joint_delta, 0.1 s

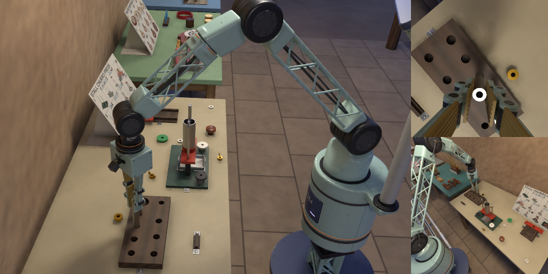R joints -4 40 92 0 48 -25, 861 56 143, 0 0 -100, 49 -87 0, 21. Torso joints 26. Base. Camera 932 1166 1185, -22 -79 -57, -97 24 4

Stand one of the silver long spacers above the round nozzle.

R500490493500518500479 B500500500
